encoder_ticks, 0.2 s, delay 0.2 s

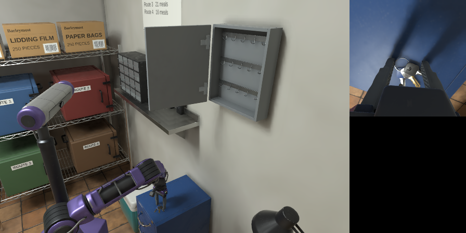R joints -42 74 40 81 -58 48 37, 236 524 632, 0 -1 -100, 91 -41 0, 45. Torso joints 47. Camera 555 -507 1731, -20 88 -42, 98 21 -1
1568,2894,2508,2964,1389,2590,2466,45,47

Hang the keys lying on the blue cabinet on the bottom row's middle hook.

1572,2888,2514,2969,1387,2594,2466,34,47
